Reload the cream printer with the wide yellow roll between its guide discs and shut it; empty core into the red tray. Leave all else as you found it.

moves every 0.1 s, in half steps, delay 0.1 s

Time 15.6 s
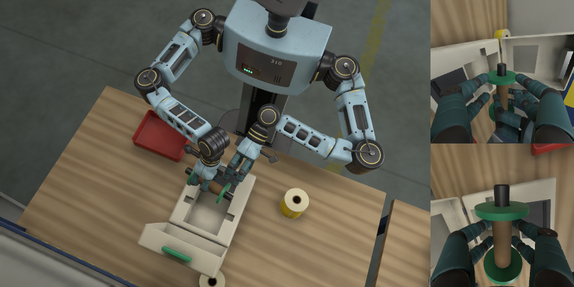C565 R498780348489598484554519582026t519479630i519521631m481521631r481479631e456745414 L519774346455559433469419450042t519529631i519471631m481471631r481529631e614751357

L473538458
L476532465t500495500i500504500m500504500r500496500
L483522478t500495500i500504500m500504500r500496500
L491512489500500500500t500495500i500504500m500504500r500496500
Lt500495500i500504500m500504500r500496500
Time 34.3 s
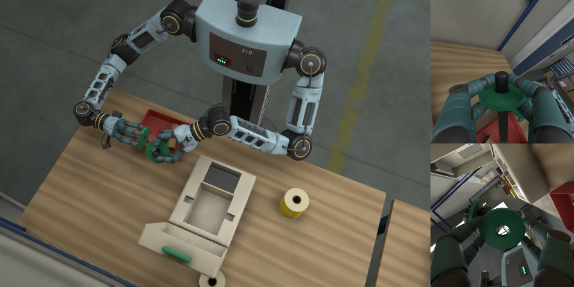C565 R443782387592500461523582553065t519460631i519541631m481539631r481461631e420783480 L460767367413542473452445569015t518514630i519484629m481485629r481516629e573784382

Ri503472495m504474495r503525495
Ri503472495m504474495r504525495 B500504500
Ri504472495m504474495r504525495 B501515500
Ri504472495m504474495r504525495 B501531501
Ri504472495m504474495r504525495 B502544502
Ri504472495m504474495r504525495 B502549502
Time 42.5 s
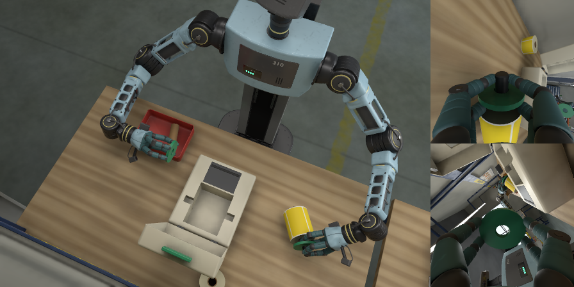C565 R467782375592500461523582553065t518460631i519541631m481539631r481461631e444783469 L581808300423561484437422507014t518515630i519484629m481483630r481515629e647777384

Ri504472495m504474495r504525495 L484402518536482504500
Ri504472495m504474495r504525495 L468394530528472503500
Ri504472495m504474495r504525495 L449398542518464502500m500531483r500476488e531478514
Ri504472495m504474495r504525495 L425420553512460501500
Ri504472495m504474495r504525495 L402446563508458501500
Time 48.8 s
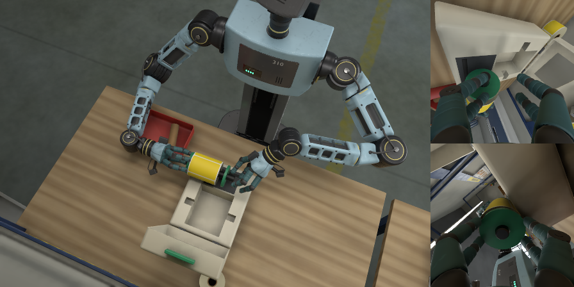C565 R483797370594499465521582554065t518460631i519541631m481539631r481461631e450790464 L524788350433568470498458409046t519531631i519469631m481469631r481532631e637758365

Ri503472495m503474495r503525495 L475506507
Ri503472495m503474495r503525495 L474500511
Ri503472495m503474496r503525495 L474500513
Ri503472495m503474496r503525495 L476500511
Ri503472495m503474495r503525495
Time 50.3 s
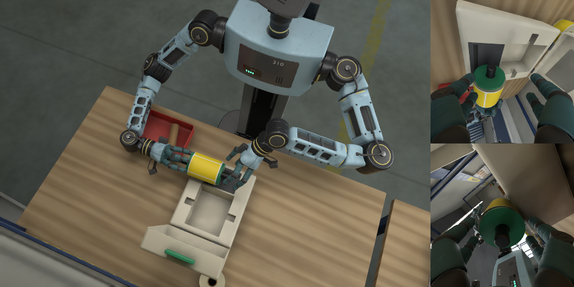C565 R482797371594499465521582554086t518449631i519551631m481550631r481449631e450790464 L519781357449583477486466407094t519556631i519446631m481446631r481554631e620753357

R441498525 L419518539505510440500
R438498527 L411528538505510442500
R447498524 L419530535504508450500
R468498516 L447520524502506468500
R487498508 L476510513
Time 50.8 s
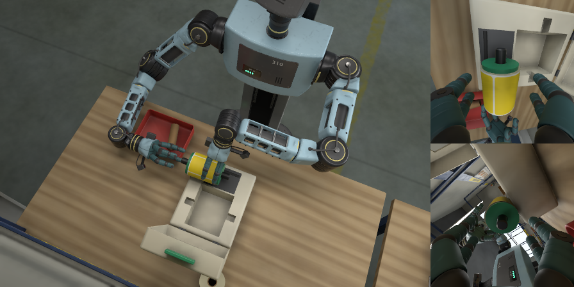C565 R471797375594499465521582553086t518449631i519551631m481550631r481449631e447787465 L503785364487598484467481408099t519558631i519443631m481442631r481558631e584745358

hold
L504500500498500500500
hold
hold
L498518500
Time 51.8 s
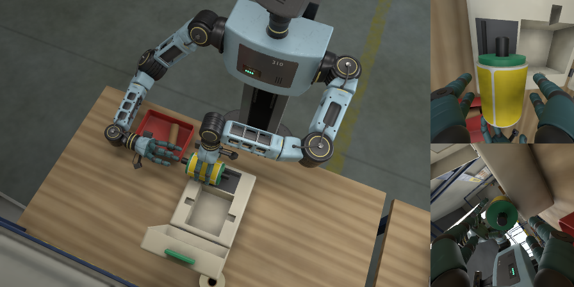C565 R469797376594499465521582554086t518449631i519550631m481550631r481449631e447787465 L499793364494598484465483408097t519557631i519443631m481443631r481557631e578747361

L500522498t500493501i500511501m500510501r500489501
Lt500499500i500502500m500501500r500499500
Li500499500
Lt500495500i500499500m500504500r500496500
Lt500497500i500504500m500504500r500496500
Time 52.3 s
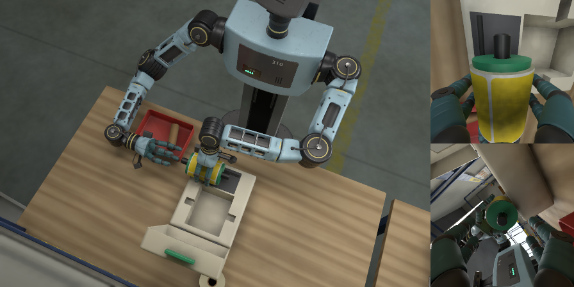C565 R469797376594499465521582554086t518449631i519551631m481550631r481449631e447787465 L499798364494598483465482408086t518551631i519449631m481449631r481551631e578749361

Lt500488500i500521500m500519500r500481500
Lt500501500i500509500m500499500r500501500
Lt500491500i500512500m500513500r500487500
Lt500479498i500529497m500531496r500468496
Lt500467495i500546490m500548489r500451488
Li500546489
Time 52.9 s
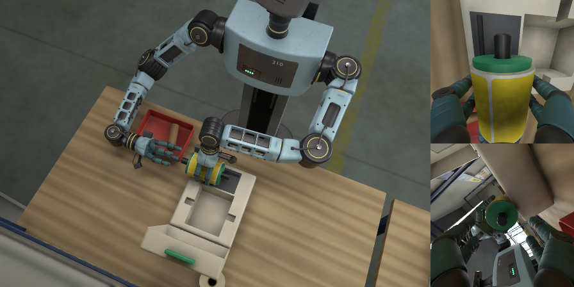C565 R469797376594499465521582554086t518449631i519551631m481550631r481449631e447787465 L499798364494598484465482408076t518546631i519454631m481454631r481546631e578749361

R500496500500500502500 L504496502i500547489m500547488
R490482497493502511500 L504484500
R479466491485504522500 L505470495
R469454488480506532500 L505466472
R465450488478506536500 L508474449
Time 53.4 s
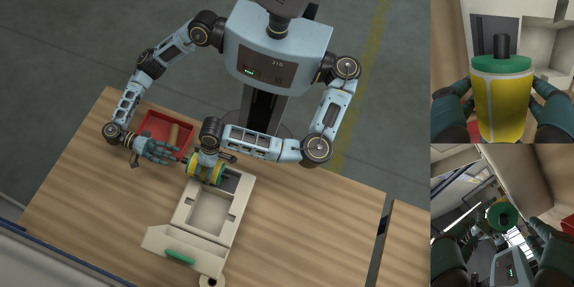C565 R466794375593504464516585550086t518449631i519551631m481550631r481449631e446786465 L499796363494598484465483408075t518544631i519454631m481454631r481545631e578748361

R465448488476506535500 L513480423
R465448486476506535500 L515488407500502502500
R465446486476506535500 L516492399
R463446488476506535500 L516496397
R465448488478506536500 L516496397
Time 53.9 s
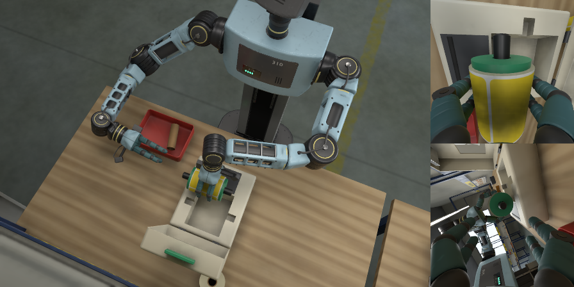C565 R458784371588521458494594534086t518449631i519550631m481550631r481449631e441779466 L501793346494599484464483408075t518544631i519454631m481454631r481545631e581746359

R467450488478506534500 L514496403
R477464491485504524500 L513496429
R488478497490502515500
hold
hold
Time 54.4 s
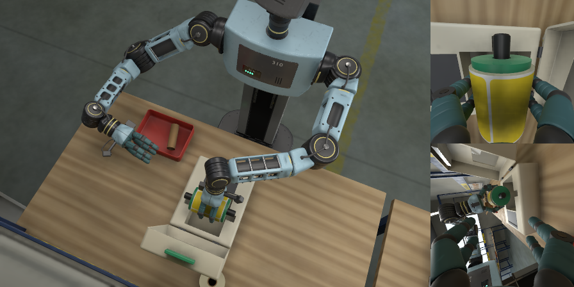C565 R453777369582531452478595523086t518449631i519550631m481550631r481449631e437774465 L503794330493599484464483408075t518544631i519454631m481454631r481545631e581745359

hold
R504500502
hold
hold
R506500503
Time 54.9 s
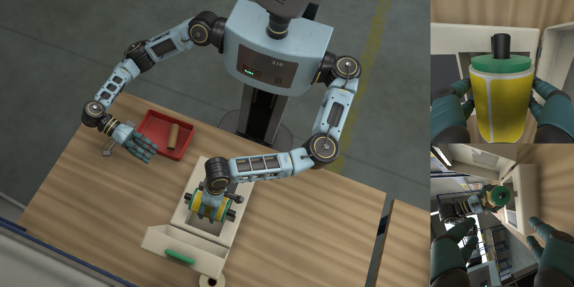C565 R453777369582531452478595523086t518449631i519550631m481550631r481449631e437774465 L503794330493598484464482408075t518544631i519454631m481454631r481545631e581745359

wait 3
L502500500
L502506500502502500500
L502516500
L504524502
L504532502
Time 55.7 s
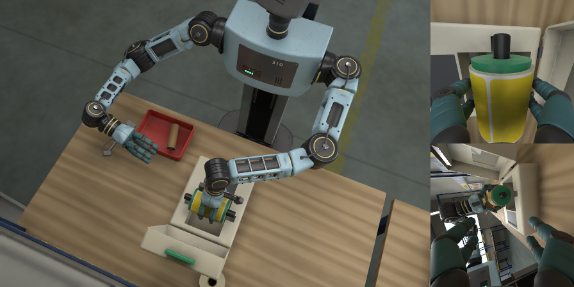C565 R453777369582531452478595523086t518449631i519550631m481550631r481449631e437774466 L503796330494599484463483409075t518544631i519454631m481454631r481545631e580746359

L504538502
L504544502
L504548502
L504548502
L504544502
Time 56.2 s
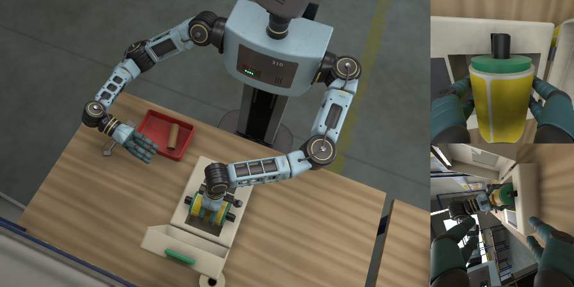C565 R453777369582531452478595523086t518449631i519550631m481550631r481449631e437774466 L503804330494599485463483409075t518544631i519454631m481454631r481545631e580749360

L504534502
L504526502
hold
L502504502
hold
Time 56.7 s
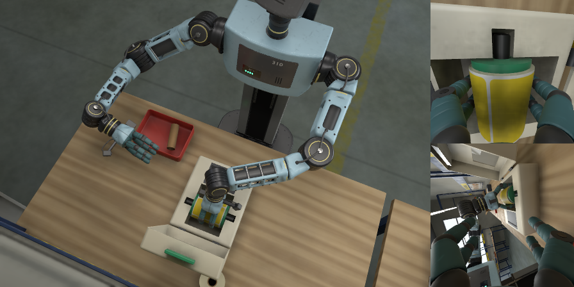C565 R453777369582531452478595523086t518449631i519550631m481550631r481449631e437774466 L503812330493599485463483409075t518544631i519454631m481454631r481545631e580753361

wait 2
L504498500t500477498i500536495m500537494r500465494
L504496502t500492500i500512500m500513500r500488500
Lt500501500i500499500m500499500r500501500
L504490502t500503500i500497500m500497500r500503500
L505474505t500505500i500496500m500496500r500505500
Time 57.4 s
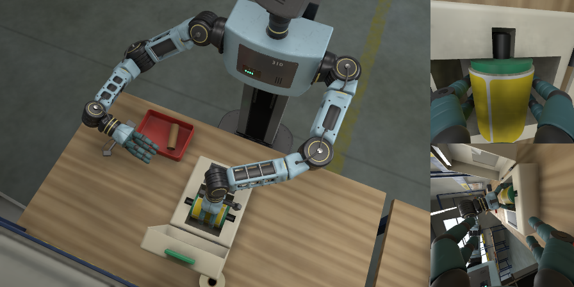C565 R453777369582531452478595523086t518449631i519550631m481550631r481449631e437774466 L503812330493599484463483409079t518546631i519451631m481451631r481546631e580753361

L505454509t500510500i500491500m500491500r500509500
L507434511498500502500i500491500m500491500r500508500
L507416509496500503500t500505500i500497500m500496500r500505500
L506400499489504507500t500501500m500501500
L504386486481506510500t500504500i500497500m500497500r500505500
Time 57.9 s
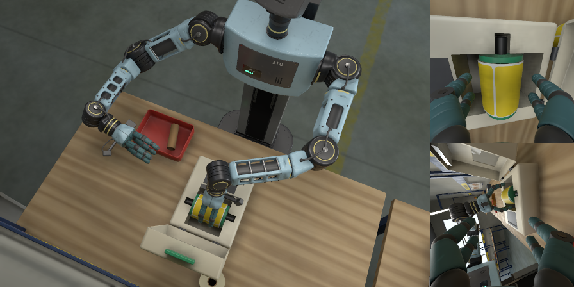C565 R453777369582531452478595523086t518449631i519550631m481550631r481449631e437774465 L503801332492598483463481409097t518556631i519443631m481443631r481555631e582749359

L499378474472510515500
L496374463466512518500
L495372459461514520500
L497370457459514521500
L497370457459514521500
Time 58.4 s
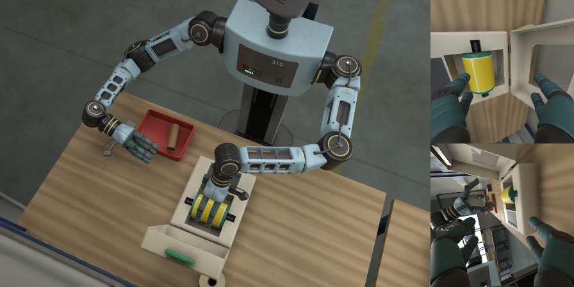C565 R453777369582531452478595523086t518449631i519550631m481550631r481449631e437774465 L502776325479591463460458419104t518560631i519440631m481440631r481560631e588739357

L495372457459514521500
L494378451461512520500
L490386446463512520500
L484404434465512520500
L477428421468512518500
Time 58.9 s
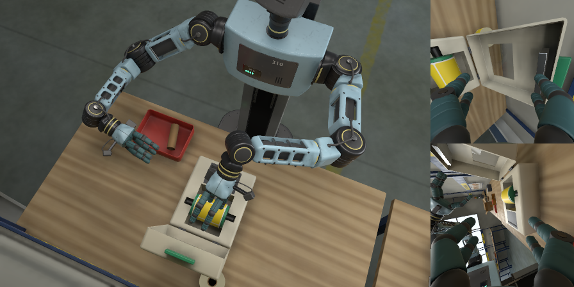C565 R453777369582531452478595523086t518449631i519550631m481550631r481449631e437774465 L499748313462572442461431439104t518560631i519440631m481440631r481560631e594729356

L469456404472510517500
L465482391478510515500
L465506391482508512500
L466524399485506510500
L472536416489504509500
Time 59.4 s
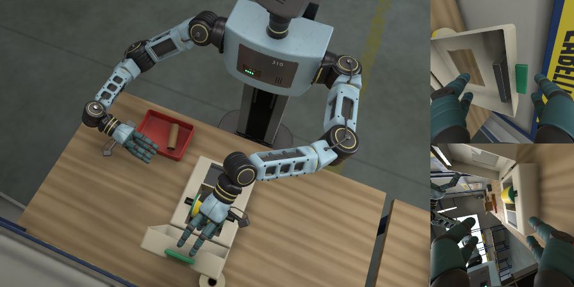C565 R453777369582531452478595523086t518449631i519550631m481550631r481449631e437774465 L492743293452560436465420452104t518560631i519440631m481440631r481560631e589730357

L476546431491504507500
L484550450
L490550467
L500534496498498502500
L511514524500496500500
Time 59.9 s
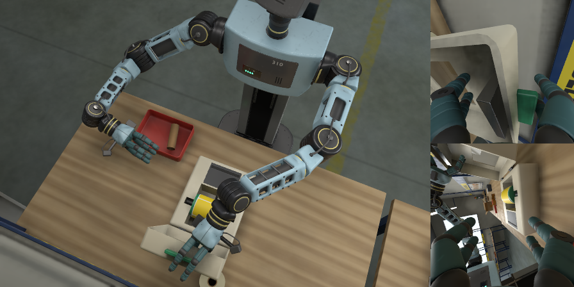C565 R453777369582531452478595523086t518449631i519550631m481550631r481449631e437774466 L487752281448555434466416457104t518560631i519440631m481440631r481561631e579734360

L521496557502494500500
L532486584502492498500r500495502
L541484610504490497500r500492503
L547490627504490497500t500499501r500490503
L550502635505490495500r500487504
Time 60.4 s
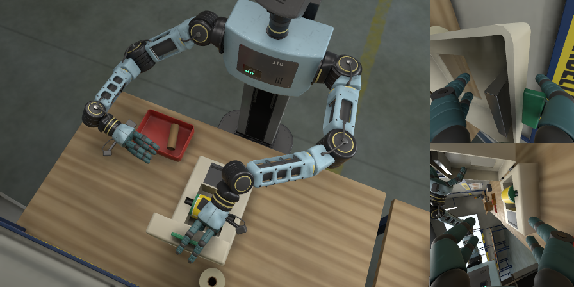C565 R453777369582531452478595523086t518449631i519550631m481550631r481449631e437774466 L493749294452555432469417454106t518562630i519440631m481440631r481568629e589734356

L550514639505490495500r500486504
L550528639507488493500t500495502r500484505
L548540637507488493500r500483505
L548546633507488493500t500494502r500484505e520500498
L548548633507488495500r500488503
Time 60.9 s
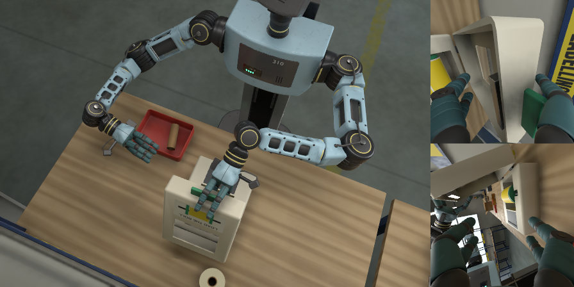C565 R453777370582531452478595523086t518449631i519550631m481550631r481449631e437775465 L503751323458557430472418450105t518561631i519440631m481440631r481559631e600734355

L545554630507488495500
L541562628509486495500
L538574619507488495500t500502499r500502500
L537588607504488497500r500508498e474506501
L534606587502490496500r500509498e476492501
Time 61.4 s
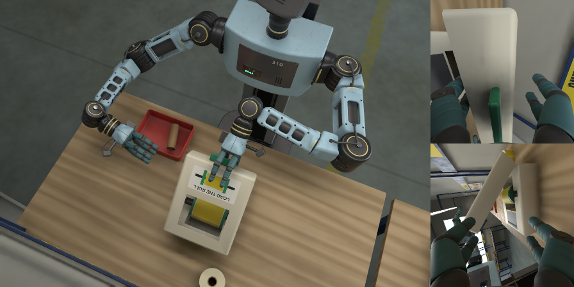C565 R453777369582531452478595523086t518449631i519550631m481550631r481449631e437774465 L511763348465561429474421445103t518558632i519439631m481440631r481552633e600736355

L529618564502492498500e471486505
L525618547502492498500i500501500e469494504
L523606541502492498500e461498507
L525578547504494498500e463486508
L527554560e456470513
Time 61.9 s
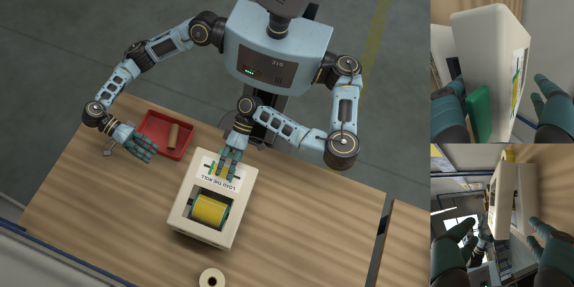C565 R453777369582531452478595523086t518449631i519550631m481550631r481449631e437775465 L516786360469561427477421443104t518560631i519439631m481439631r481559631e593735355

L530544570506500497500m500501500e452462516
L533546577i500502500e445476520
L532548570i500501500e445486520
L525548557504500498500e452494516
L518542536i500499500e462502516
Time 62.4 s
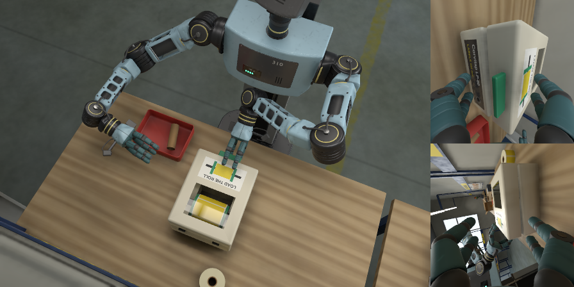C565 R453777369582531452478595523086t518449631i519550631m481550631r481449631e437775465 L521796374470563428476423441103t518560631i519441631m481440631r481559631e583730359

L510540517e477508507
L505538507
L504536502
L504528500
L502520498t500492503r500492503
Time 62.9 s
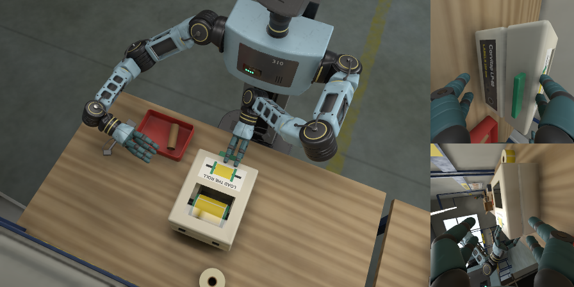C565 R453777370582531452478595523086t518449631i519550631m481550631r481449631e437774465 L523803377470563428477422442111t518567629i519440631m481440631r481567629e577732361

Lt500490503r500490503
Lt500489504r500488504
Lt500488504r500488504
Lt500487504r500487504
L502494496t501493505i500494500m500494500r500493505
L502470496
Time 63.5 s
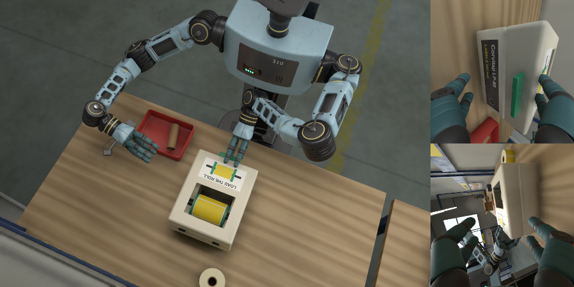C565 R453777370582531452478595523086t518449631i519550631m481550631r481449631e438774465 L523804377470562428477422442110t518565630i519439631m481440631r481565630e576733361

L505442495
L511416489t500497502r500496502
L522404483t500504499m500499500r500504499
L532402468t499506497r500506497
L539416444
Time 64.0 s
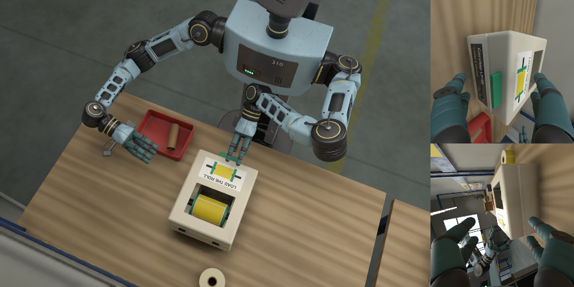C565 R453777369582531452478595523086t518449631i519550631m481550631r481449631e437774465 L525790375471565429476424440112t519562634i519433631m481434631r481561633e583726359

L546436421500498498500t500503498e620456492
L548458403r500502499e631470496
L552472389e639486503
L552480383500500500500e638498511
L555484380
